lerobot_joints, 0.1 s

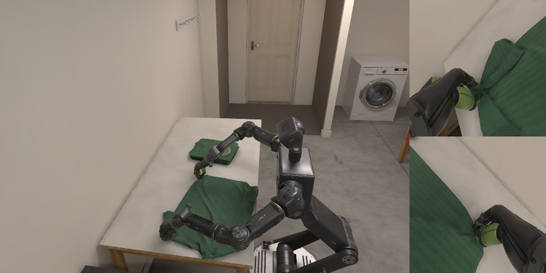R joints 97 42 -112 90 -117 47 -123, 599 -206 16, 0 0 -100, 99 10 0, 0, tips 14 44 121, 22 57 125, 4 57 124, -12 56 122, -28 58 109. L joints 72 45 -70 67 72 -54 6, 651 312 16, 0 0 -100, -97 24 0, 0, tips 15 -42 122, 18 -59 125, 4 -56 125, -13 -52 122, -28 -54 109. Torso joints 318. Base. Camera 186 1280 1201, 21 -85 -49, -98 -20 -6
{"right_j1.pos": 96.7, "right_j2.pos": 42.4, "right_j3.pos": -111.9, "right_j4.pos": 90.2, "right_j5.pos": -117.2, "right_j6.pos": 47.2, "right_j7.pos": -122.8, "right_grip.pos": 0, "right_thumb_x.pos": 14.3, "right_thumb_y.pos": 44.0, "right_thumb_z.pos": 121.4, "right_index_x.pos": 21.6, "right_index_y.pos": 56.7, "right_index_z.pos": 124.9, "right_middle_x.pos": 4.2, "right_middle_y.pos": 56.5, "right_middle_z.pos": 124.2, "right_ring_x.pos": -12.3, "right_ring_y.pos": 55.7, "right_ring_z.pos": 121.9, "right_little_x.pos": -27.9, "right_little_y.pos": 57.7, "right_little_z.pos": 109.5, "left_j1.pos": 72.2, "left_j2.pos": 45.1, "left_j3.pos": -70.1, "left_j4.pos": 66.7, "left_j5.pos": 71.7, "left_j6.pos": -54.3, "left_j7.pos": 6.4, "left_grip.pos": 0, "left_thumb_x.pos": 15.4, "left_thumb_y.pos": -42.4, "left_thumb_z.pos": 122.1, "left_index_x.pos": 18.5, "left_index_y.pos": -59.3, "left_index_z.pos": 125.4, "left_middle_x.pos": 4.2, "left_middle_y.pos": -56.3, "left_middle_z.pos": 125.1, "left_ring_x.pos": -12.9, "left_ring_y.pos": -52.4, "left_ring_z.pos": 121.8, "left_little_x.pos": -28.0, "left_little_y.pos": -54.1, "left_little_z.pos": 108.8, "t1.pos": 317.6, "forward.pos": 0.0, "left.pos": 0.0, "turn_left.pos": 0.0}

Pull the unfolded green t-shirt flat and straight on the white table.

{"right_j1.pos": 97.5, "right_j2.pos": 42.7, "right_j3.pos": -111.7, "right_j4.pos": 90.4, "right_j5.pos": -115.6, "right_j6.pos": 48.0, "right_j7.pos": -123.9, "right_grip.pos": 22, "right_thumb_x.pos": 15.1, "right_thumb_y.pos": 25.7, "right_thumb_z.pos": 124.6, "right_index_x.pos": 20.5, "right_index_y.pos": 67.2, "right_index_z.pos": 124.9, "right_middle_x.pos": 4.2, "right_middle_y.pos": 66.1, "right_middle_z.pos": 125.3, "right_ring_x.pos": -12.3, "right_ring_y.pos": 65.6, "right_ring_z.pos": 121.3, "right_little_x.pos": -27.9, "right_little_y.pos": 64.8, "right_little_z.pos": 109.5, "left_j1.pos": 72.0, "left_j2.pos": 45.0, "left_j3.pos": -70.3, "left_j4.pos": 66.5, "left_j5.pos": 71.7, "left_j6.pos": -54.2, "left_j7.pos": 6.4, "left_grip.pos": 0, "left_thumb_x.pos": 19.1, "left_thumb_y.pos": -69.9, "left_thumb_z.pos": 107.6, "left_index_x.pos": 19.6, "left_index_y.pos": -38.7, "left_index_z.pos": 117.0, "left_middle_x.pos": 4.7, "left_middle_y.pos": -46.8, "left_middle_z.pos": 120.7, "left_ring_x.pos": -12.9, "left_ring_y.pos": -52.3, "left_ring_z.pos": 121.8, "left_little_x.pos": -27.9, "left_little_y.pos": -54.5, "left_little_z.pos": 108.9, "t1.pos": 317.5, "forward.pos": 0.1, "left.pos": 0.1, "turn_left.pos": 0.0}
